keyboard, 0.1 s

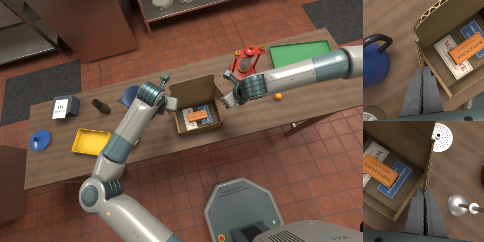R 117 749 357, -23 93 30, 77 -1 63, 2. L -138 732 312, 4 97 23, 97 1 -22, 2. Base. Camera 911, -10 94 32, 99 11 0

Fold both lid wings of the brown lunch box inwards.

R> a4 f1 s4 i1 e4 x2 L> d4 f1 s2 i1 q4 x2
